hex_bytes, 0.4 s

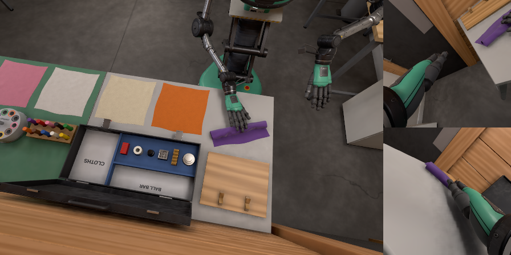R 239 925 384, 6 86 -50, 23 -50 -83, 29, tips 55 104 74, 26 144 96, 5 153 102, -18 145 97, -40 123 85. L 547 785 472, 1 100 -10, -2 10 99, 30, tips 56 -104 75, 27 -143 97, 4 -153 102, -18 -145 97, -40 -123 85. Base. Camera 1687, 1 94 35, 100 -1 0

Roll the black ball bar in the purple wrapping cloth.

8047F1821800800800B2C800800800800800800800800800800800800800800800800800800800800800B0B800800800800800800800800800800800800800800800800800800
